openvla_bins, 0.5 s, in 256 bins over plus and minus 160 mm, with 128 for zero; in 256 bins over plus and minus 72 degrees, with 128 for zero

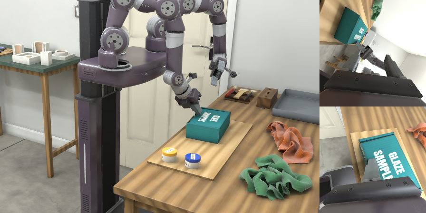R 167 18 1656, 51 59 63, 80 -6 -59, 0. L 268 -139 1779, -19 49 -85, 32 -79 -52, 70. Base. Camera 660, 4 -94 -34

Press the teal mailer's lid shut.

118 94 87 134 128 130 121 128 128 128 128 128 128 190 128 128 128
